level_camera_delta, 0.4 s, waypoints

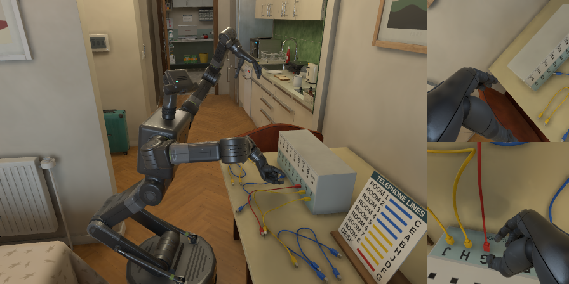R 300 681 1129, 88 11 -47, -7 99 11, 13, tips 15 27 124, 15 67 125, 7 43 74, -10 40 66, -22 39 60. L 171 291 1502, 0 100 0, -99 0 15, 96, tips 15 12 123, 21 -106 124, 4 -106 125, -13 -107 122, -28 -104 102. Base. Camera 1557, -1 40 92, 100 2 0

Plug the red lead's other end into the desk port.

R406415489499485500501t500500500i500500500m500500500r500500500l500500500 L500500500 B500500500
